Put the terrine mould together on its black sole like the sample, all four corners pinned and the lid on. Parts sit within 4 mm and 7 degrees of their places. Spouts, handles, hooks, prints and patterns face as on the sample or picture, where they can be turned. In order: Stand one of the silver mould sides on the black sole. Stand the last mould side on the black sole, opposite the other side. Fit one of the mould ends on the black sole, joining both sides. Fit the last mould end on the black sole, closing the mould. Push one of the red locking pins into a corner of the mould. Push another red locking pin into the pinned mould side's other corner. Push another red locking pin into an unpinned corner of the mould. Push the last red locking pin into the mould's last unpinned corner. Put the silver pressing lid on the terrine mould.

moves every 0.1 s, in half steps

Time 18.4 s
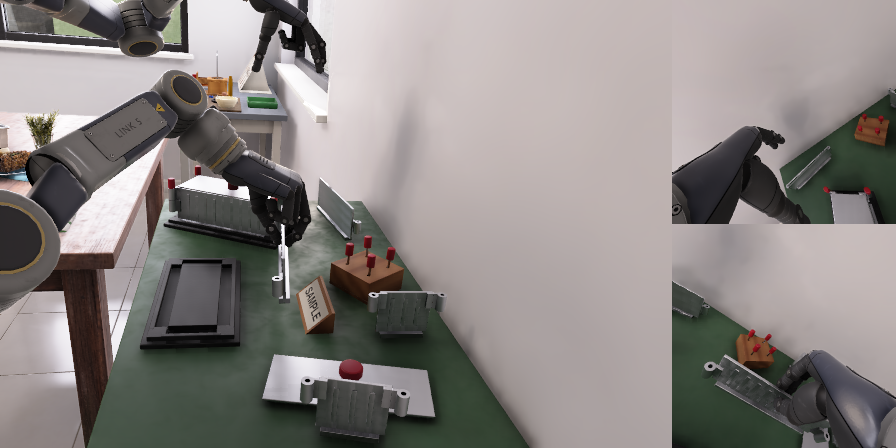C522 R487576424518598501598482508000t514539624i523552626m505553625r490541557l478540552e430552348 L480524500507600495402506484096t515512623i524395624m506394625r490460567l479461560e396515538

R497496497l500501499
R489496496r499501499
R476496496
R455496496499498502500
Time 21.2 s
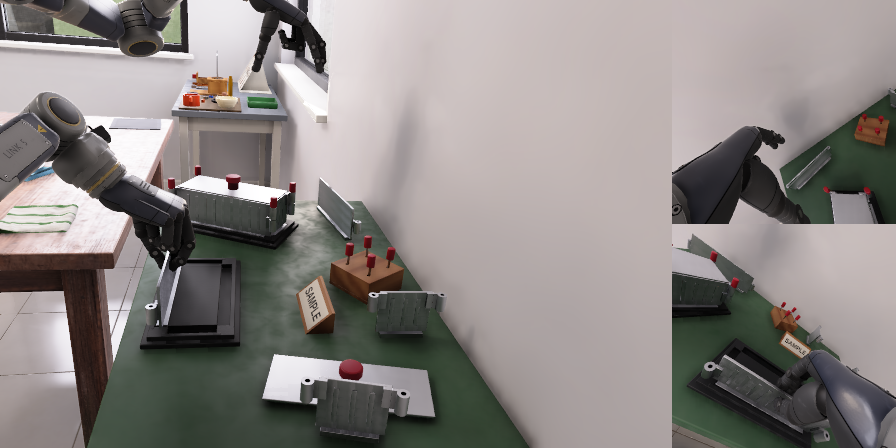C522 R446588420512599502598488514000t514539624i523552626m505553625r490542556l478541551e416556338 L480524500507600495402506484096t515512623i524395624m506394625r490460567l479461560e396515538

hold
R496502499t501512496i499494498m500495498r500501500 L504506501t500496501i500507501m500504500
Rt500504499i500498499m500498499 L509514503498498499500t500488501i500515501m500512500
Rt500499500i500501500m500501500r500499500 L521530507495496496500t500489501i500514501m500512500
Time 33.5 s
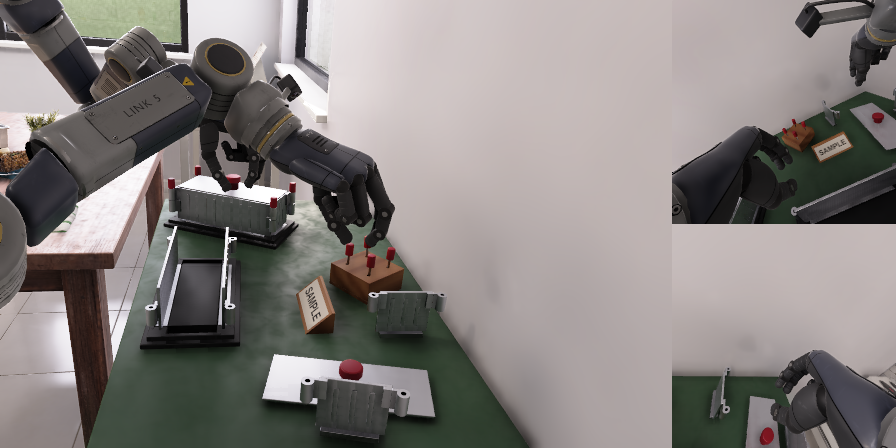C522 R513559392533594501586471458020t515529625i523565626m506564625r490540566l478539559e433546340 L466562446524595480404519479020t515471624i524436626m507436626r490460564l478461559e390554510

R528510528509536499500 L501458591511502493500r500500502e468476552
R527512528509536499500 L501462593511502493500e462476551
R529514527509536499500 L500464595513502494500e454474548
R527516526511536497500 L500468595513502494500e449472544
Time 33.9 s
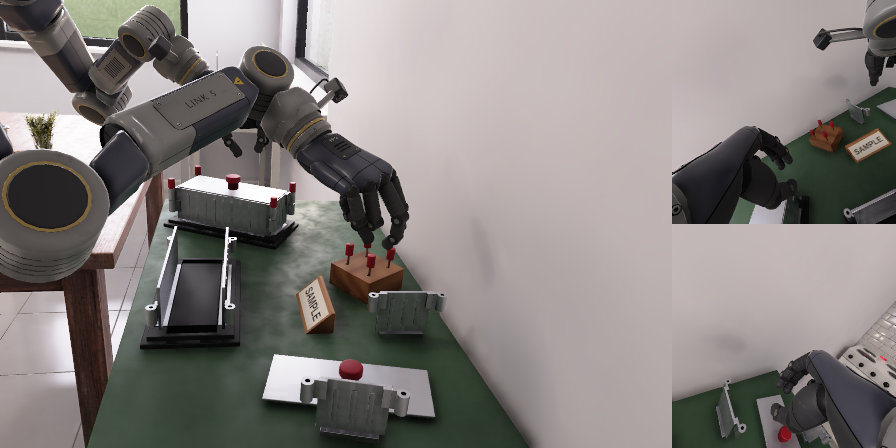C522 R520562398533594499570475434020t515529625i523565626m506564625r490540566l478539559e442543353 L467554467528595488405526482020t515471625i524436626m507436626r490460566l479461560e381549521

R527516526509536497500 L500472595511502491500e444472540
R525520525509536497500 L501478597511502491500e437474536
R525522525510536495500 L501484599513502494500e437474530
R524524523508536494500 L501494597511502493500e434476520
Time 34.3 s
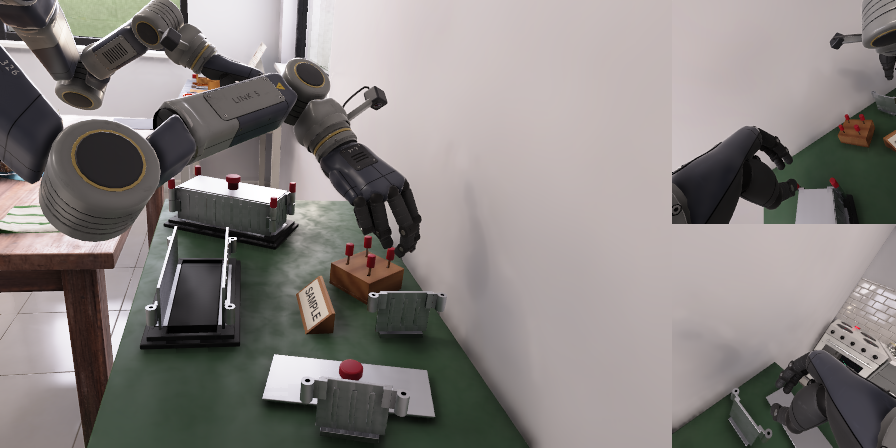C522 R526567404535594497549479415020t515529625i523565626m506564625r490540566l478539559e448539367 L468549489533594496406532486020t515471625i524436626m507436626r490460566l479461560e367543529

R521528520508536494500 L501506591511502493500e436480515
R518532516508536494500 L499518578511502493500
R515536513508534494500 L499524559508502494500
R510536508506530494500 L499522535506502496500
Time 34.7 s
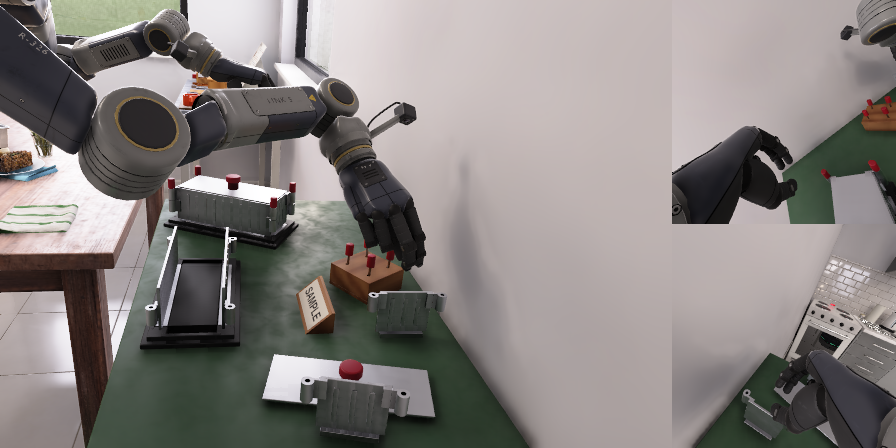C522 R531574408537593492523483404020t515529625i523565626m506564625r490540566l478539559e451534382 L468552507538593502408538490020t515471625i524436626m507436626r490460566l479461560e355540530

R505532504506524496500 L498518518
R502524501503518497500 L498510506503500499500
R499516497503510497500
R497506497501504498500
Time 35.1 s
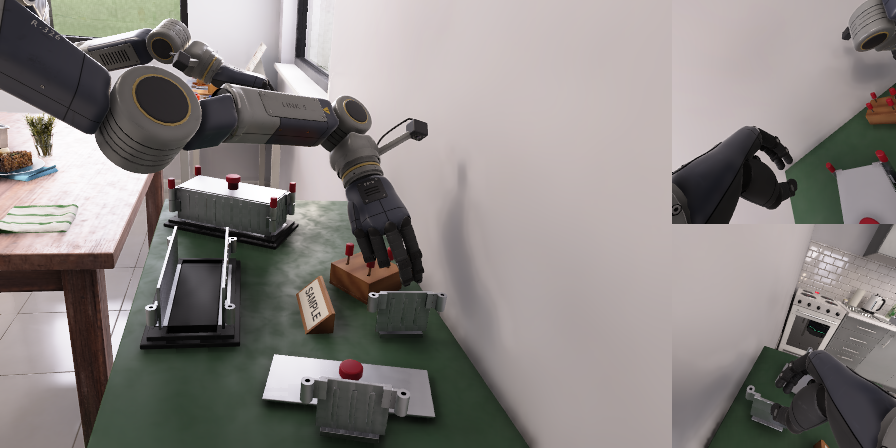C522 R532579409539592490509485402020t515529625i523565626m506564625r490540566l478539559e451530390 L468555510539592503408539492020t515471625i524436626m507436626r490460566l479461560e352541529

hold
R499498497
hold
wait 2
L499498496
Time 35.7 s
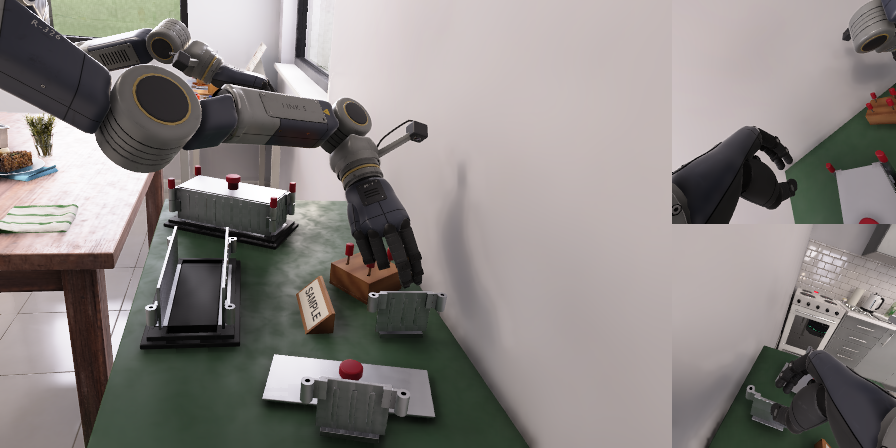C522 R532580409539592489509485402020t515529625i523565626m506564625r490540566l478539559e451530391 L468555510539592503408539492020t515471625i524436626m507436626r490460566l479461560e352541529

R499498496
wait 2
R497498497
hold
R497502497
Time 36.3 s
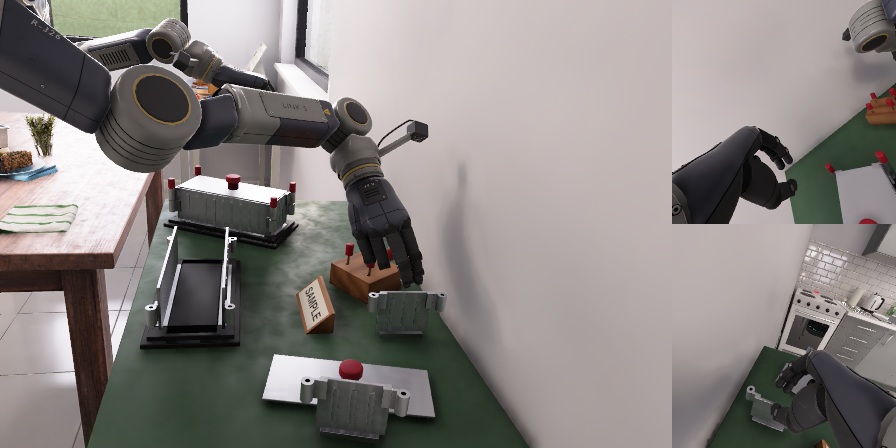C522 R532580409539592489509485402020t515529625i523565626m506564625r490540566l478539559e451530390 L468555509539592503408539492020t515471625i524436626m507436626r490460566l479461560e353541529

R497510497
R497518497502500501500
R497526495
R497532497t500505500i501493499m500495500
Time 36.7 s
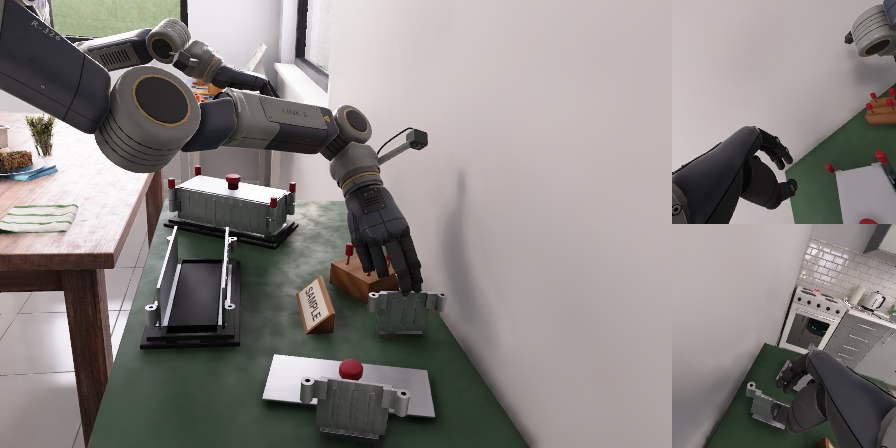C522 R532584409538592490509485401020t515529625i523565626m506564625r490540566l478539559e450531391 L468555509539592503408539492020t515471625i524436626m507436626r490460566l479461560e353541529

R497532497
R497524497501500498500t500505500i500494500m500495500
R497514497t500505500i500495500m500495500
R497508497t500505500i500495500m500495500
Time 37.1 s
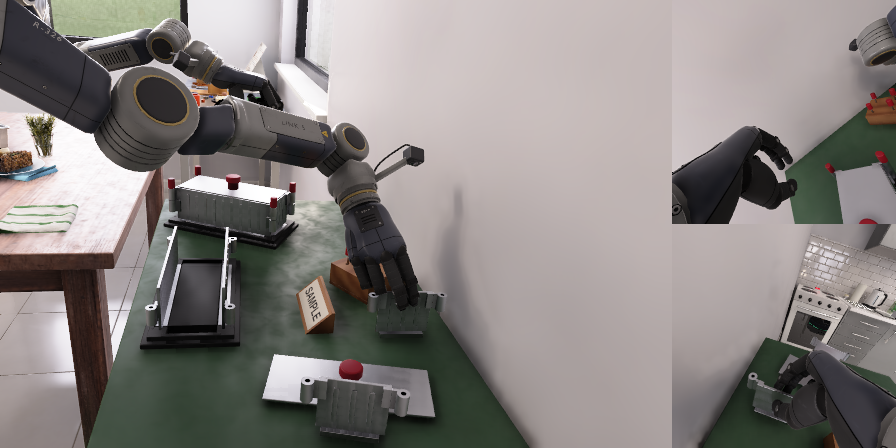C522 R532589409539592490509485401008t515535625i524557626m506558625r490540566l478539559e449531394 L468555509539592503408539492020t515471625i524436626m507436626r490460566l479461560e353541529

Rt500505500i500494500m500495500
Rt500505500i500495500m500494500
R497498497t500502499i499499499m500499499
Rt500507497i499497498m499498498r500500499l501500499
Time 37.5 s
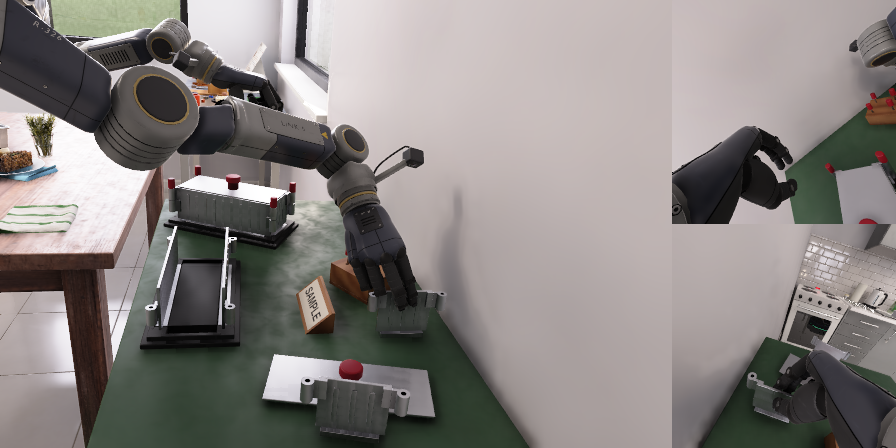C522 R532590409539592490509486401001t515537625i524553626m507554626r490540566l478539559e449531394 L468555509539592503408539492020t515471625i524436626m507436626r490460566l479461560e353541529

Rt501512495i498496497m499496497r500500497l501500497
R497494497t501513495i499494498
R497484497m500495498r500500497
R497466497r500500497l501501497
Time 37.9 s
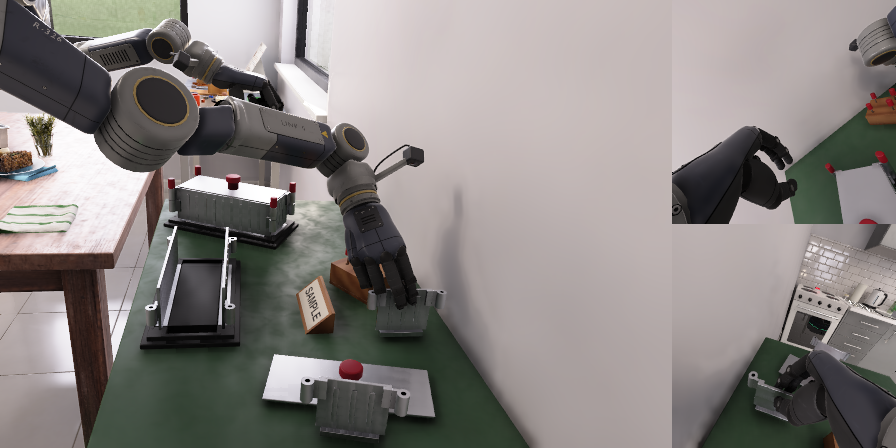C522 R532589409539592490509486401000t515539624i524554625m506554625r490540563l479539557e449531393 L468555509539592503408539492020t515471625i524436626m507436626r490460566l479461560e353541529

R497444497m500494497
R497440497r500500497
R497450497r500501497l500500498
R499470497
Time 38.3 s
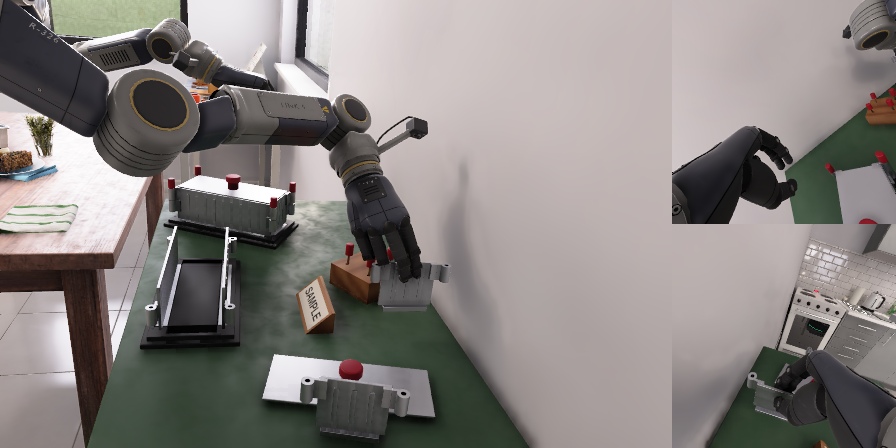C522 R531578409539592490509486401000t515539624i524553625m507554625r490540559l479540554e451531389 L468555509539592503408539492020t515471625i524436626m507436626r490460566l479461560e353541529

R499486497r500501498l500500498
hold
hold
Rt502511496r499501499l500501499
hold
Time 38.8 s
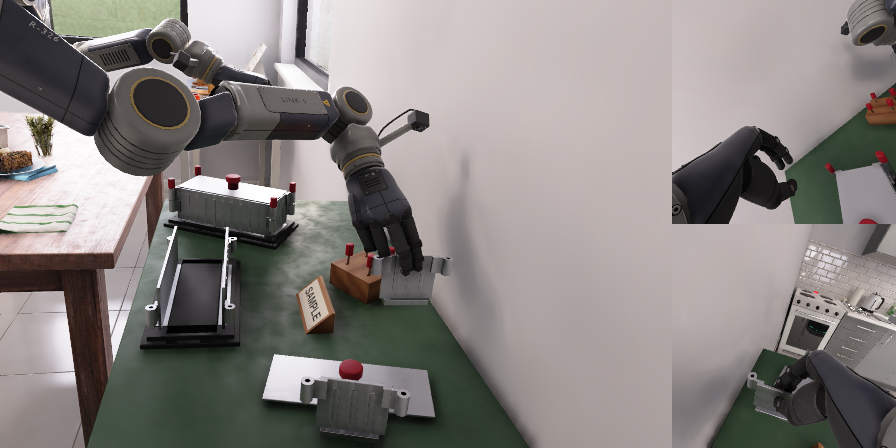C522 R532576409539592490509486401000t515539624i524553625m507554625r490541558l479540552e451531389 L468555509539592503408539492020t515471625i524436626m507436626r490460566l479461560e353541529

hold
R494498500500498500500m499495498r500501499l500501499
R491496501500492500500
R484492505500484500500e498518468
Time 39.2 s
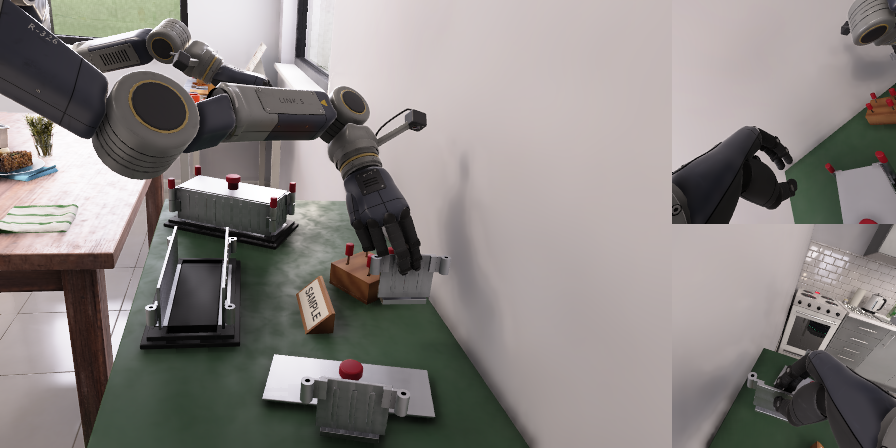C522 R531576409539592491511485402000t515539624i524553625m506554625r490542556l478542551e451532387 L468555509539592503408539492020t515471625i524436626m507436626r490460566l479461560e353541529

R478490509500476500500
R470490513502470501500
R463486515502464501500
R463484517500462500500
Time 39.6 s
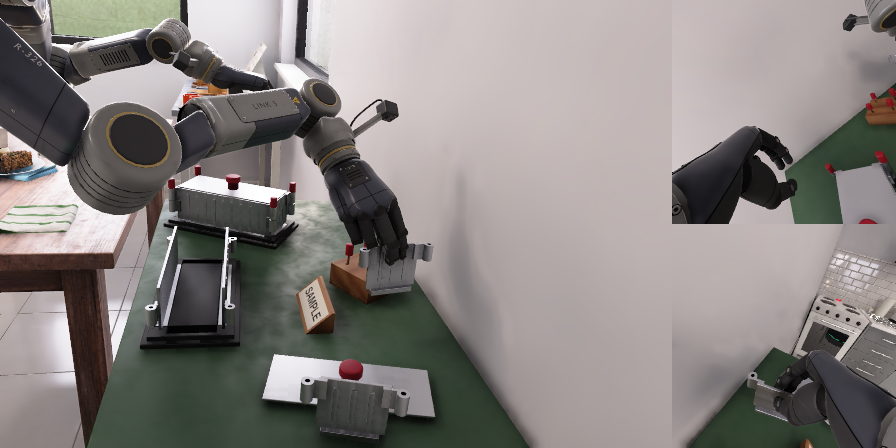C522 R525574413540592500533486406000t515539624i524553625m506554625r490542556l478542551e448539377 L468555509539592503408539492020t515471625i524436626m507436626r490460566l479461560e353541529

R463486517501462498500
R464486520502460501500
R464486520502460501500
R465486518500462500500
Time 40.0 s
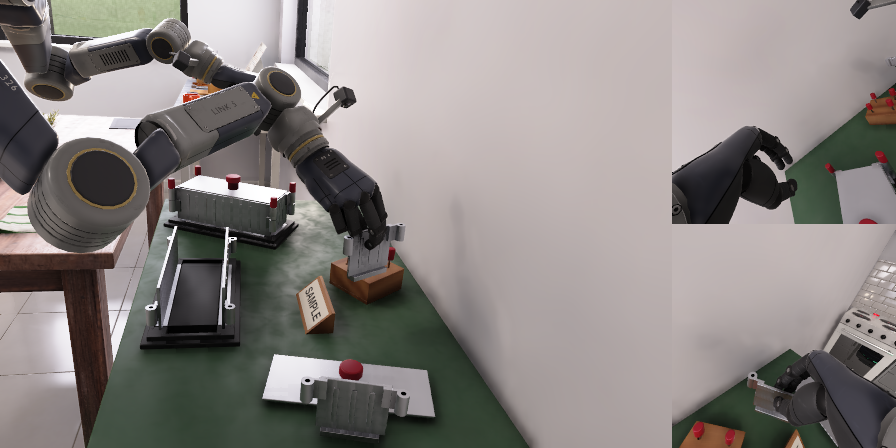C522 R518571417538592511556486418000t515539624i524553625m506554625r490542556l478542551e443546367 L468555509539592503408539492020t515471625i524436626m507436626r490460566l479461560e353541529

R463488517500462500500e479514461
R463488517502460501500e481512462
R465488518502460501500e480514464
R464488520500462500500i498494497r500501500e479512470
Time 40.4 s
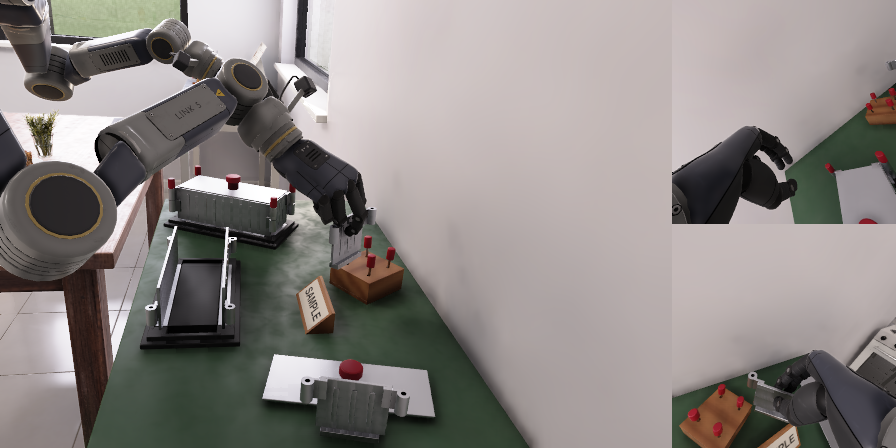C522 R509568422532592523580487441000t515539624i524553625m506554625r490542556l478542551e438549359 L468555509539592503408539492020t515471625i524436626m507436626r490460566l479461560e353541529

R464486520500462500500e480510470
R464488520502462501500e480508470
R465488518502460501500
R465488518500460500500
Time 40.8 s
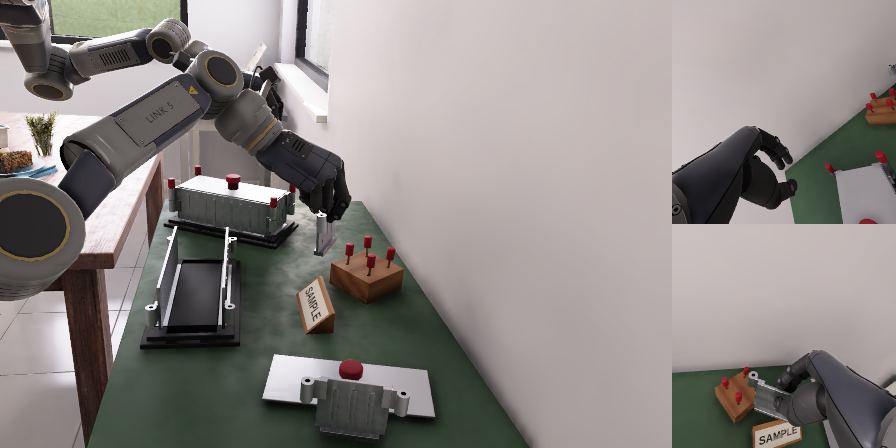C522 R501565427524592532593487467000t515539624i524553625m506554625r490543556l478542551e433551352 L468555509539592503408539492020t515471625i524436626m507436626r490460566l479461560e353541529

R464490520500462500500
R464490520502462501500
R464488520502462501500e494496473
R464490520500460500500
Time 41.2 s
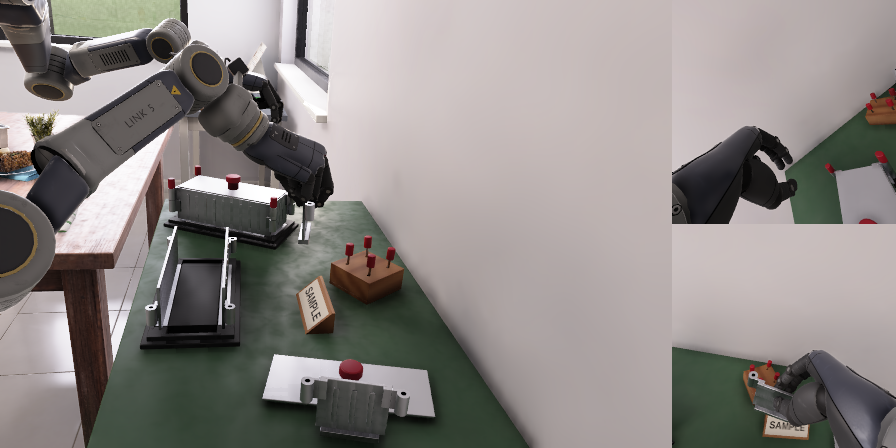C522 R493563432514592538599487495000t515539624i524553625m506554625r490543556l478542551e431552347 L468555509539592503408539492020t515471625i524436626m507436626r490460566l479461560e353541529

R465490518500460500500
R464490520501462503500
R464490520501462503500
R463492521500460500500e509482480
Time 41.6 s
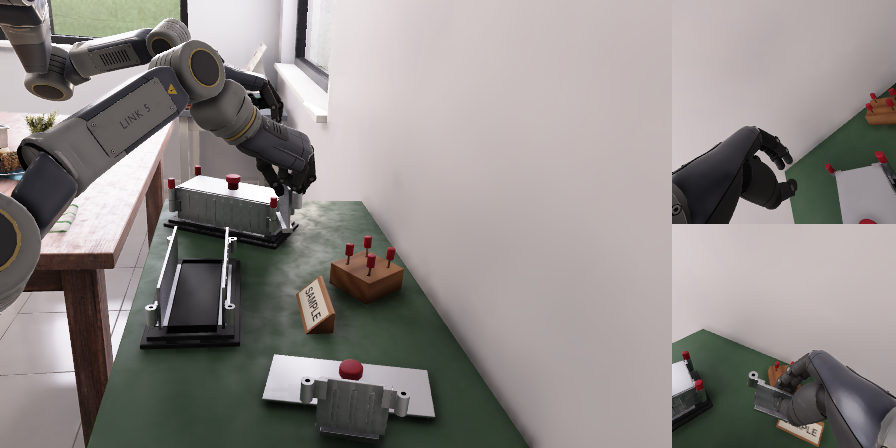C522 R486562436503592540597488520000t515539624i524553625m506554625r490543556l478542551e431550342 L468555509539592503408539492020t515471625i524436626m507436626r490460566l479461560e353541529

R464492520500460500500e513478479
R464492520500462500500e514480484
R464494520500462500500e516480489
R461496521499462502500
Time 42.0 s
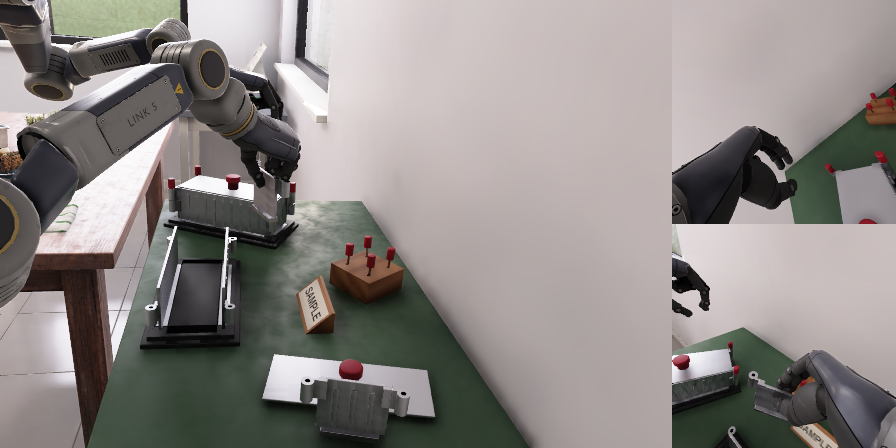C522 R477560441490592538585488551000t515539624i524553625m506554625r490543556l478542551e434545339 L468555509539592503408539492020t515471625i524436626m507436626r490460566l479461560e353541529

R461496521501462503500
R463496521502460501500
R463496521500460500500
R462500519500462500500
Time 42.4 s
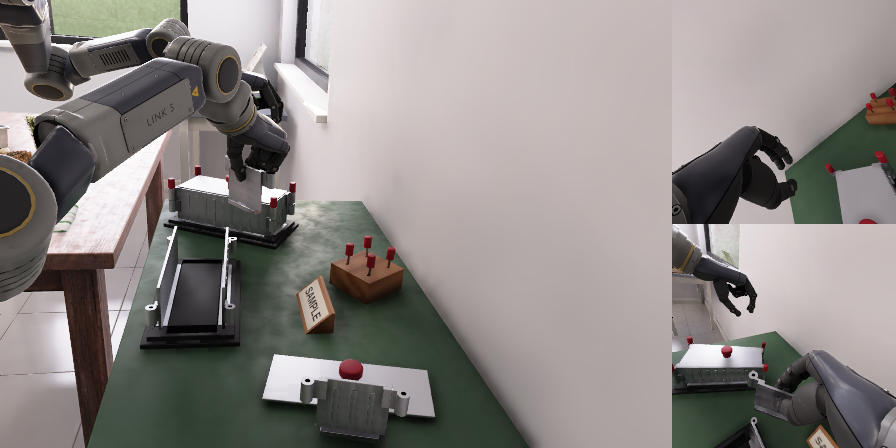C522 R469560446478592533566489574000t515539624i524553625m506554625r490543556l478542551e438541339 L468555509539592503408539492020t515471625i524436626m507436626r490460566l479461560e353541529

R460502518500462500500
R460504518500460500500t501511497m500495497
R462508519500460500500e521486518
R463514517500462500500e520488522
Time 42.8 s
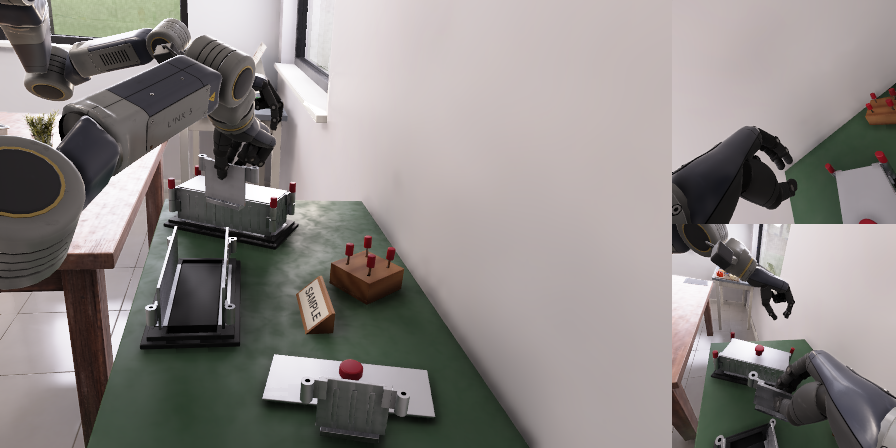C522 R460561450469592525541489590000t515539624i524553625m506554625r490543556l478542551e442539342 L468555509539592503408539492020t515471625i524436626m507436626r490460566l479461560e353541529

R465518516500462500500
R469522511499460502500
R473528506500462500500
R479538499500464500500
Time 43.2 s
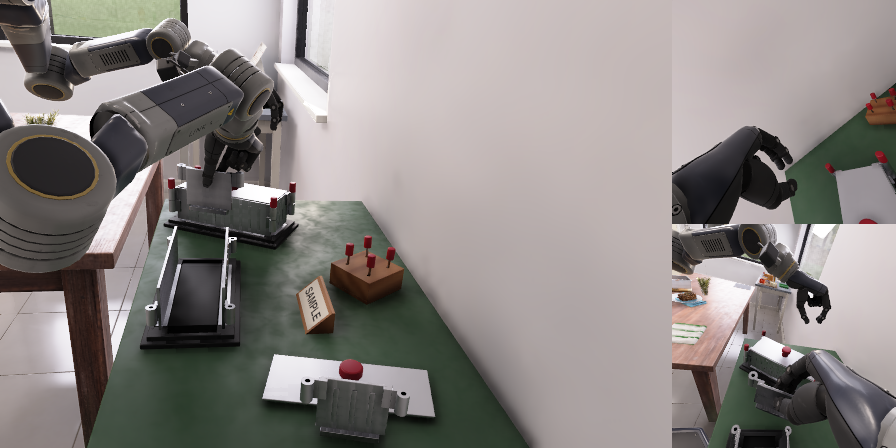C522 R453566453463592515514489598000t515539624i524553625m507554625r490543556l478542551e445538348 L468555509539592503408539492020t515471625i524436626m507436626r490460566l479461560e353541529

R485546495500466500500
R491552489500474500500
R497556484500482500500e495510509
R499552485500490500500
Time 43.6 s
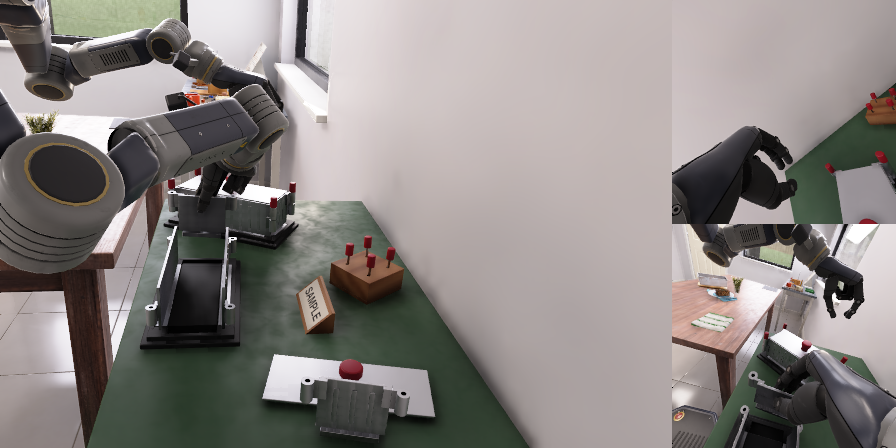C522 R451578451460592507494490599000t515539624i524553625m507554625r490543556l478542551e444541351 L468555509539592503408539492020t515471625i524436626m507436626r490460566l479461560e353541529

R501542485
R499526489
R498514493
R499506496
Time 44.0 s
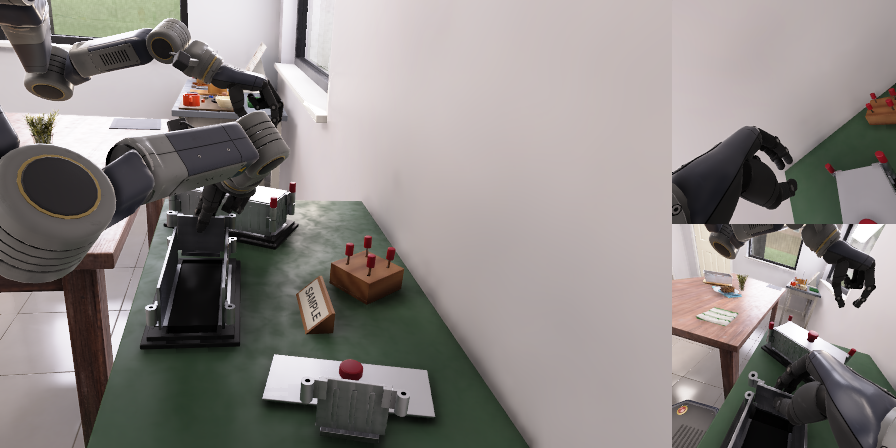C522 R451584449460592507492489599000t515539624i524553625m507554625r490543556l478542551e442543351 L468555509539592503408539492020t515471625i524436626m507436626r490460566l479461560e353541529

hold
hold
R499500497499498497500
R499500496497498497500
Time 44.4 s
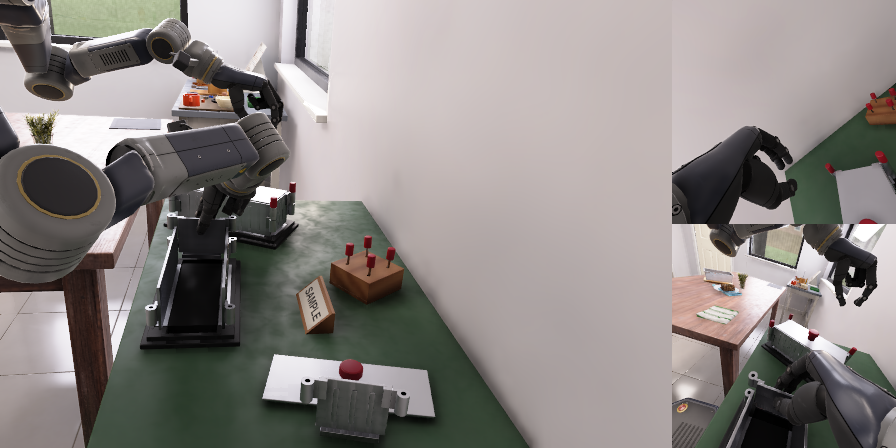C522 R452585448461592506491490599000t515539624i524553625m507554625r490543556l478542551e442543351 L468555509539592503408539492020t515471625i524436626m507436626r490460566l479461560e353541529

R499500496496498499500
R499500496494498498500
R499502496495498496500
R497502495495498496500
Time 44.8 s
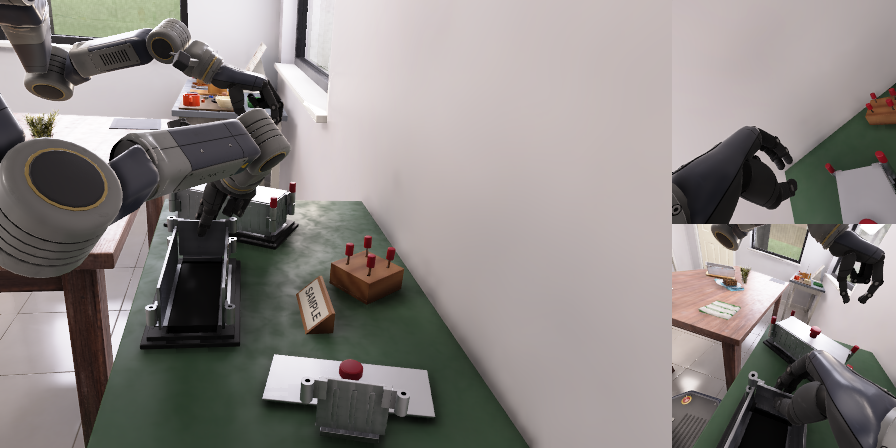C522 R452586448463593502490494599000t515539624i524553625m507554625r490543556l478542551e443542351 L468555509539592503408539492020t515471625i524436626m507436626r490460566l479461560e353541529

R497504495495498496500
R497504495497498497500
R499506497498498499500
R499510497
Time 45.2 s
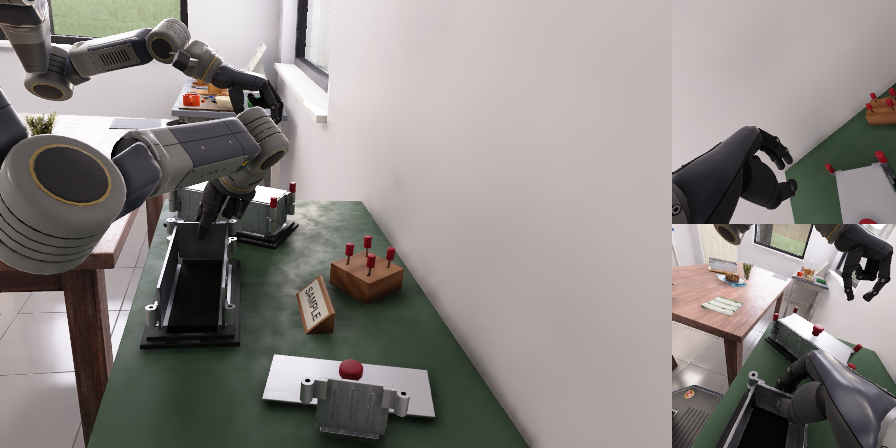C522 R452586447464593499488497599000t515539624i524553625m507554624r490543556l478542551e444541352 L468554509539592503408539492020t515471625i524436626m507436626r490460566l479461560e353541529

R499512497
R499514497
Rt501512496i499495499m499496499
hold
hold
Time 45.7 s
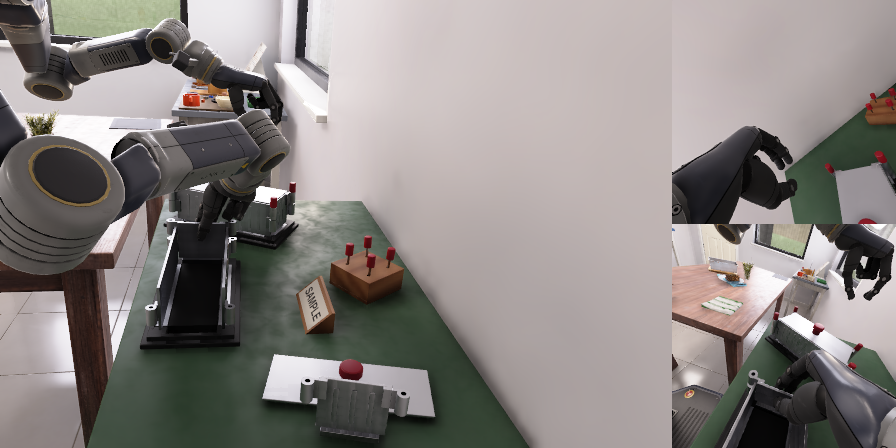C522 R452587447464593499488497599000t516539624i524553625m506554625r490543556l478542551e444541352 L468555509539592503408539492020t515471625i524436626m507436626r490460566l479461560e353541529

hold
R499506497
R499500497
R498494499
R498490499
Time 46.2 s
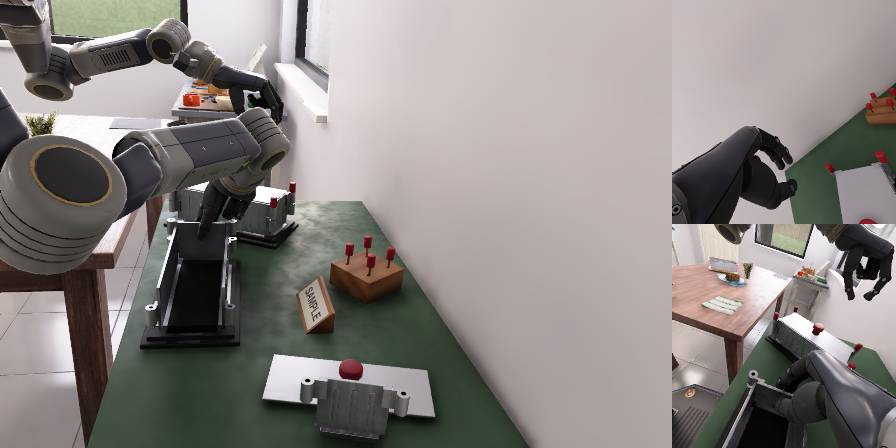C522 R452587447464593498488497599000t516539624i524553626m506554625r490543556l478542551e444541352 L468555509539592503408539492020t515471625i524436626m507436626r490460566l479461560e353541529

R496488499
R497492497
L497498497
hold
Rt500512496
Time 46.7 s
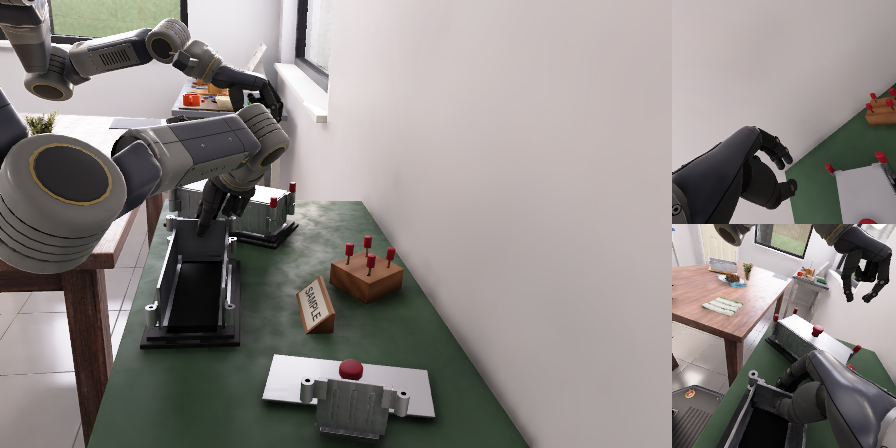C522 R452585447464593499488497599000t516539624i524553626m506554625r490543556l478542551e444541352 L468555509539592503408539492020t515471625i524436626m507436626r490460566l479461560e353541529

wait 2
R499500497
R499502497
R499504497501500498500
R501508498
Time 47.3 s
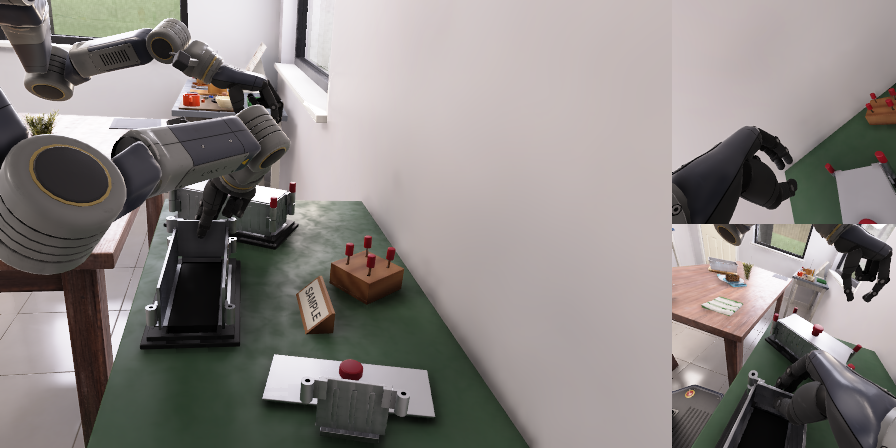C522 R452586447464593499488497599000t515539624i524553626m506554625r490543556l478542551e444541352 L468555509539592503408539492020t515471625i524436626m507436626r490460566l479461560e353541529

R501510498
R499510497e500498500
R496508499e501498498
R499506497
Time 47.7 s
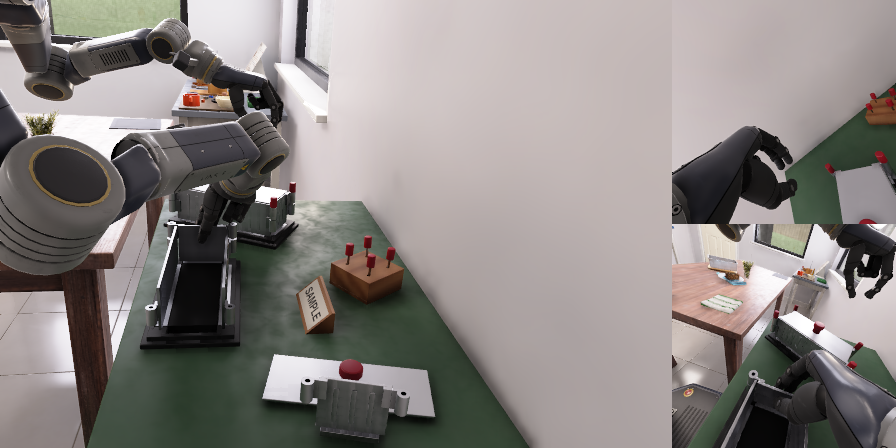C522 R452588447465594499488497599000t515539624i524553626m506554625r490543556l478542551e444541352 L468555509539592503408539492020t515471625i524436626m507436626r490460566l479461560e353541529

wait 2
Rt499511496i498494497
hold
R498500499t499508497i499495498m500497498
R498502499t500503499i500498500m500499500
Rt500499500i500501500m500501500
